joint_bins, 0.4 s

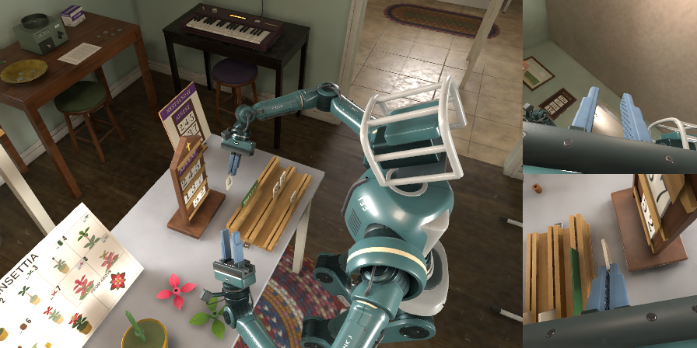R joints 92 44 -94 80 -59 64 -53, 559 -152 902, 9 59 -80, 99 -15 0, 3. L joints 57 71 -80 111 -124 -71 77, 431 222 1085, 24 -58 78, -82 30 48, 30. Torso joints 295. Base. Camera 212 730 1893, 18 -66 -73, -97 -26 0

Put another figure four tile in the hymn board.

114 90 135 38 137 154 78 0 128 128 128 128 128 128 128 70 128 128 128 128
